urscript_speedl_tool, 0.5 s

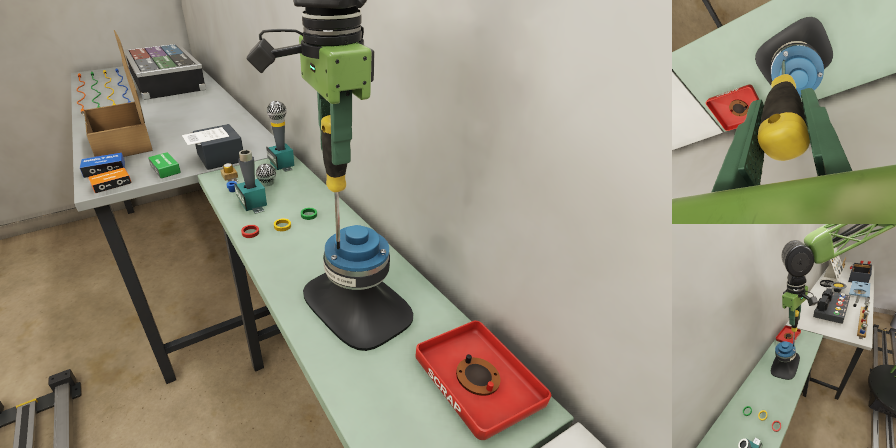R -6 235 496, 0 100 0, -34 0 94, 33. Base. Camera 530, -1 57 82, 100 2 0

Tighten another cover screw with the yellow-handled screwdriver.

speedl(in_tool([-0.033, -0.027, -0.013, 0.00, 0.00, -1.49]), a=5)
rq_move(255)
set_base([0.000, 0.000, 0.000])
